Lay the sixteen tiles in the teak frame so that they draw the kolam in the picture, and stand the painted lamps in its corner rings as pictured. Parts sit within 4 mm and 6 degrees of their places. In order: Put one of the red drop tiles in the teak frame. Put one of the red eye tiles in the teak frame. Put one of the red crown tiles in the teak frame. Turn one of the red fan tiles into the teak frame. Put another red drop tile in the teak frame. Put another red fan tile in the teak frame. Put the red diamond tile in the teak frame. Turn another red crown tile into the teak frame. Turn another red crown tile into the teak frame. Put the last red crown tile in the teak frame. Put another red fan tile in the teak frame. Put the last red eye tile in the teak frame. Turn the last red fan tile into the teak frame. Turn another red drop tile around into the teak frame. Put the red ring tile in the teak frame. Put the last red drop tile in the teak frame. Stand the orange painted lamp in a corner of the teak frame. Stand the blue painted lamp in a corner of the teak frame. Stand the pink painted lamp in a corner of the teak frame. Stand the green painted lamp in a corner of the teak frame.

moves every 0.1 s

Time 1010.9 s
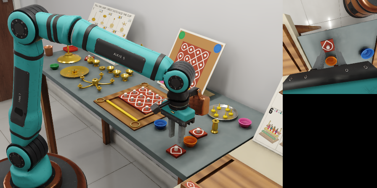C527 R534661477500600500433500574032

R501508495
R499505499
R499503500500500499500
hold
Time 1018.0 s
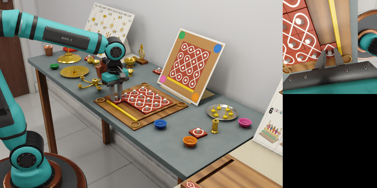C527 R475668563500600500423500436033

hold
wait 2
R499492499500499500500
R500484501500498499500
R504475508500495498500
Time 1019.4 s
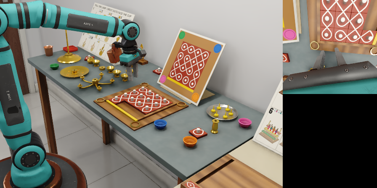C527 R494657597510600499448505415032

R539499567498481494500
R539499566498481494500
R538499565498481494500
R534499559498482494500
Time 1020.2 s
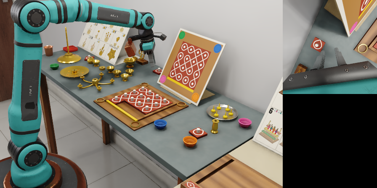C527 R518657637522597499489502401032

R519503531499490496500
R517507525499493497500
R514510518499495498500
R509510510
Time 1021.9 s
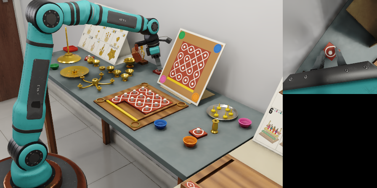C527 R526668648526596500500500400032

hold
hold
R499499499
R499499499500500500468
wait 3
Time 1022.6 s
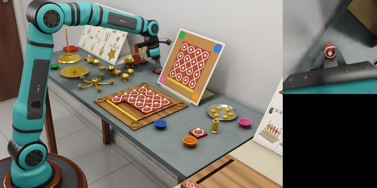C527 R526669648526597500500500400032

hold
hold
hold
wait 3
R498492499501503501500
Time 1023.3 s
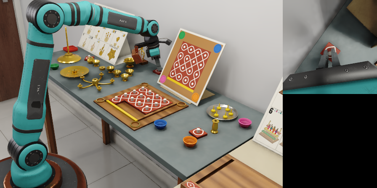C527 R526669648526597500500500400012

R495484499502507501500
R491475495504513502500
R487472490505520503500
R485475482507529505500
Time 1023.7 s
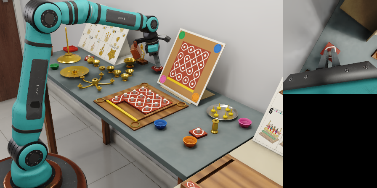C527 R523663647524597500486503401012

R483480475508537506500
R482487468509545508500
R481492463509552509500
R480496457508557510500
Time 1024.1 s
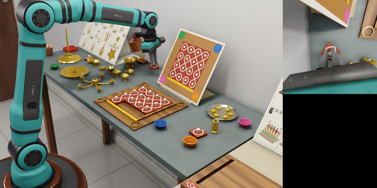C527 R517657637515599500439510421012

R477498450507559510500
R473498441505560510500
R471498434503561510500
R470498431501561510500
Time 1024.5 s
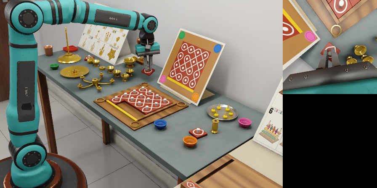C527 R509657618503600501401503484012

R469499430499561511500
R469499430496560511500
R469499430494560511500
R470499430492559510500
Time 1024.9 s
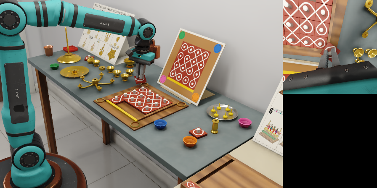C527 R499657593490599501417491555012

R469498430491558510500
R469499430491552509500
R470500432491545508500
R474503439491536507500
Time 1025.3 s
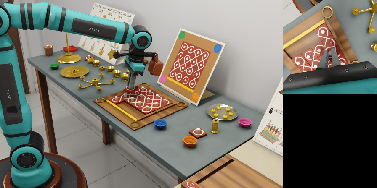C527 R489657569479598502469492595012

R478506449492529506500
R485510464493520504500
R490513477495513502500
R495512489497506501500
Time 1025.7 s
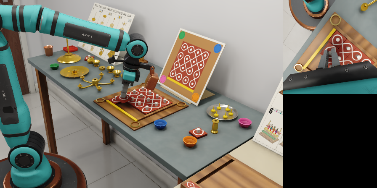C527 R483660554474597501499498600012

R498509496
R499505499
R499503500
R499501500
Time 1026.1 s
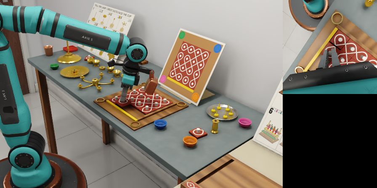C527 R482663553474597501501500600012

hold
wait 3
R499502500
R499504501
R499505501
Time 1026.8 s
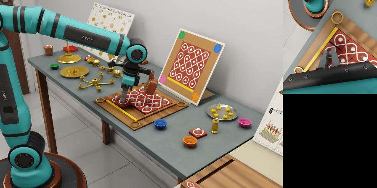C527 R482664553474597501501500600012

R499504501
R498504501
R498504501
R499505501
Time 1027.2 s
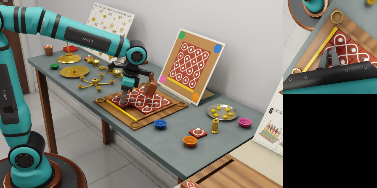C527 R482666554474596501501500600012

R500505501
hold
R499499500
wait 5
R499499500500500500521
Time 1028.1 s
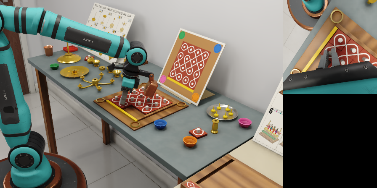C527 R482667554474597501501500600012

hold
hold
hold
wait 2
R499491500
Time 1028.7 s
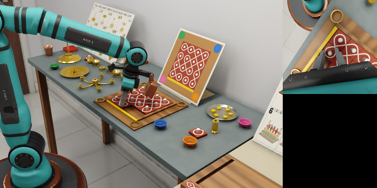C527 R482667554474596501501500600033

R499481500
R498464502
R496453506500502499500
R491451520499504499500
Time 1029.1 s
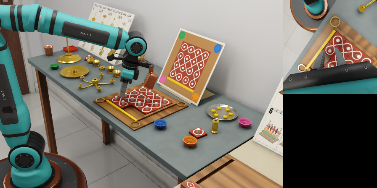C527 R482655555474597501502500600033

R484458536498506498500
R478473554498508498500
R473485565498511498500
R471494571497514497500
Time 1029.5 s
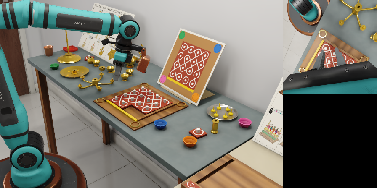C527 R474646573477597500512503599033

R470498574497516497500
R469500574497517496500
R469500574497519496500
R469500574498519496500
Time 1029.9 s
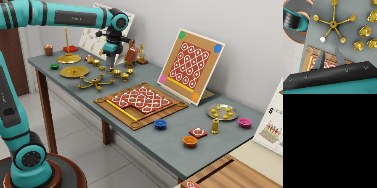C527 R464646599482598499533507594033

R470500574498520496500
R470500574498520496500
R470500574498520496500
R470500574499520495500
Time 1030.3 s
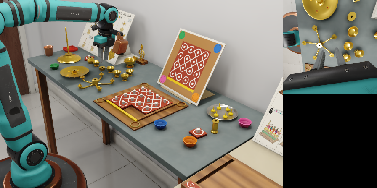C527 R453645625488599499555507583033

R470500574499519495500
R469500574499520496500
R470500575500519496500
R470500574500519496500
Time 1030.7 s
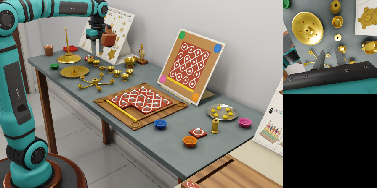C527 R443646650494600499573505568033

R470500574500518496500
R469500574500516497500
R469501574501514497500
R470505572501511498500
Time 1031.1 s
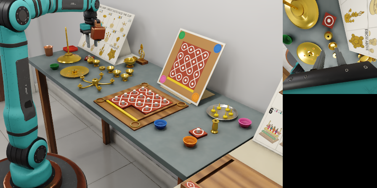C527 R432646676499600499585501553033

R472511567501509498500
R478523554501507499500
R484533538
R491536520
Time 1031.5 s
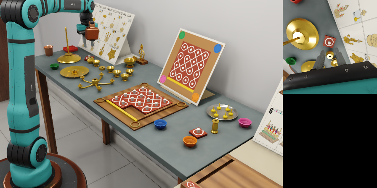C527 R424654694501600500589500546033

R496531508
R499522501
R500513499
R500508499
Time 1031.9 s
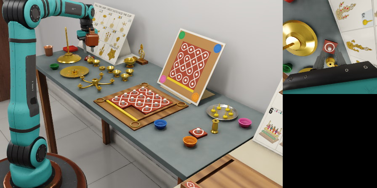C527 R424662696500600500589500546033

R500504499
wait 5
R500498498
hold
hold
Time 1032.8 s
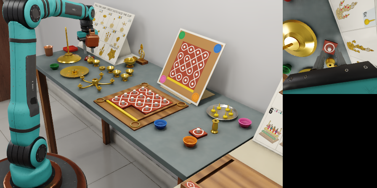C527 R424663695500600500589500546033

R499502498
R499506498
R499511498
R500514498
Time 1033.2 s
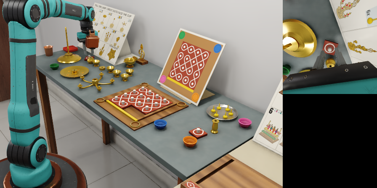C527 R424665695500600500589500546033

R500513498
R500510498
R500504499
hold
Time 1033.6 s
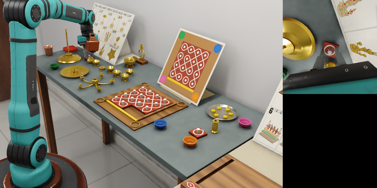C527 R424669695500600500589500546033

hold
R500498499500501500468
hold
hold
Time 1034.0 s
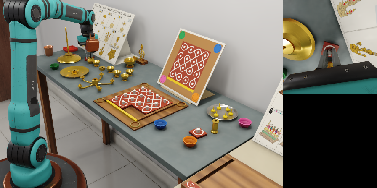C527 R424669695500600500589500546012

R499499499
hold
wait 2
R500492499
R500484499
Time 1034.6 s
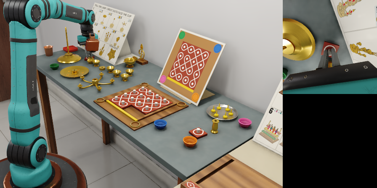C527 R424668695500600500589500546012

R500473498500499500500
R500466498
R501462496500498500500
R502461493500497500500
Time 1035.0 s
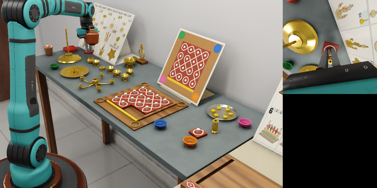C527 R424657695500600500588500547012

R505462485500496500500
R510465475500495500500
R516473460500494500500
R522481447500493500500
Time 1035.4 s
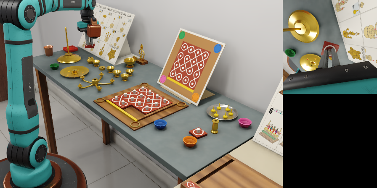C527 R428646685500600500585500553012

R526489436500492500500
R528494432500490500500
R529498429500490499500
R530499429500489499500
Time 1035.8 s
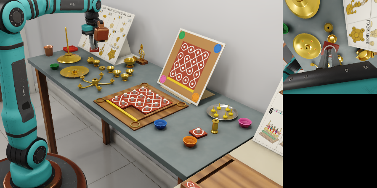C527 R439645662499600501578500562012

R530499428499489499500
R530498429499489499500
R530499429499490499500
R530499429499490499500
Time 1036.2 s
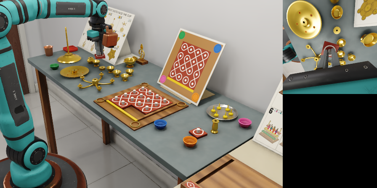C527 R449644637500600501570500572012

R530499429499489499500
R530499428499489499500
R530499428499489499500
R530499429499489499500
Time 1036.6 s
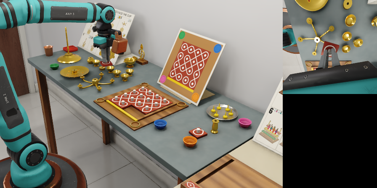C527 R460644613500600501559500581012

R530499429499489499500
R530499429499489500500
R530499429499490500500
R530499429499490499500
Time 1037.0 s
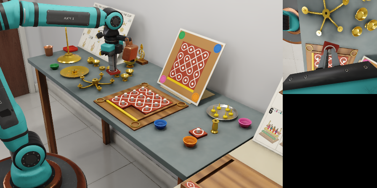C527 R471644588499600501548500588012

R530500429499491499500
R530499429499491499500
R530500429499493499500
R530501429499494499500
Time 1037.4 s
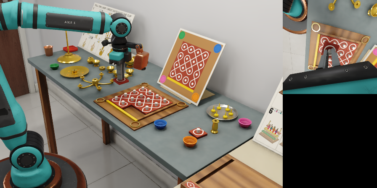C527 R482644564500600501539499592012

R528509433499495499500
R525518441498496500500
R518530457498497500500
R511538473
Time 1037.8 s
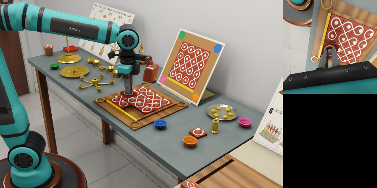C527 R490652545499600501535500594012

R505537487499499499500
R502530496
R500519499
R499512500
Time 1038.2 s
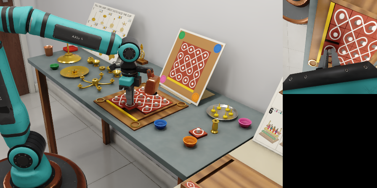C527 R491662543500600500534500594012

R499506500
R499503500
hold
R499500500
hold
